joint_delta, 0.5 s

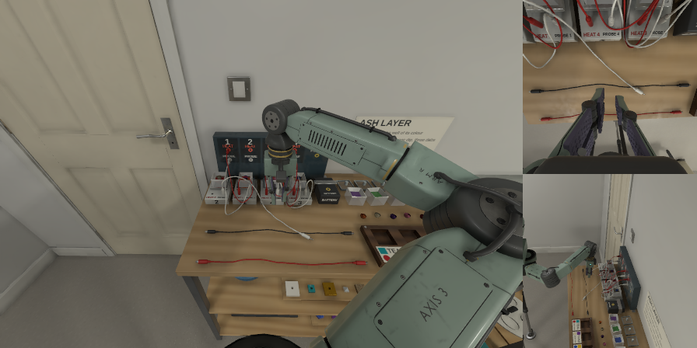R joints 64 111 -76 109 114 -98 51, 657 -45 953, -2 -3 -100, -3 -100 3, 18. Torso joints 593. Base. Camera 243 2 1339, 81 1 -59, 2 -100 0

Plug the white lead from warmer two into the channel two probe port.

R626509488541500533926500 B500500500
